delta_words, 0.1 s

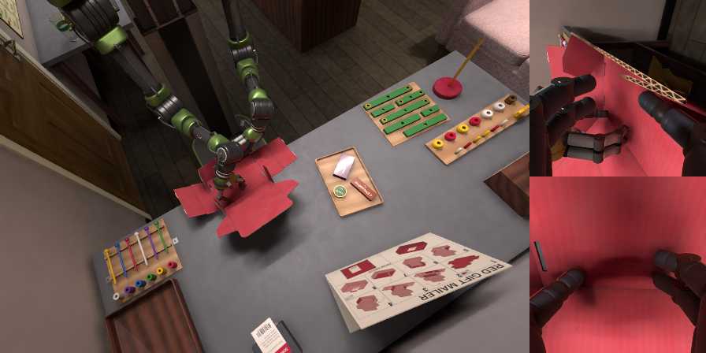R -248 1013 392, 9 99 -8, 74 -2 67, 64, tips 0 -41 145, 12 40 146, -12 40 147. L -235 968 551, -72 47 -51, 41 88 24, 38, tips 0 28 145, 12 -28 147, -12 -28 147. Base. Camera 1813, -10 91 41, 99 11 0

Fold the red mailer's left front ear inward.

R left 1 down 12 tipnear 1 tipleft 1 open 1t500499500i500501503m500500500 L right 29 up 16 near 4 tipaway 0 open 2t500502500i500500500m500500500 B500500500
